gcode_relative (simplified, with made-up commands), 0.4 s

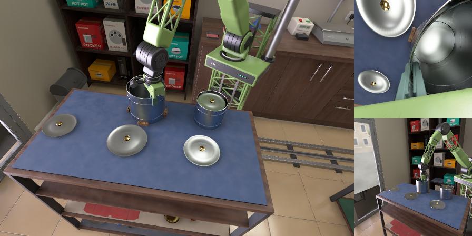R 756 -51 1030, 0 0 -100, -39 -92 0, 4. Base. Camera 1205 392 1610, -57 -39 -72, -62 78 6

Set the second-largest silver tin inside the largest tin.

G91 G1 X0.0 Y0.0 Z-1.8 A0.0 B0.0 C0.0 S0.0
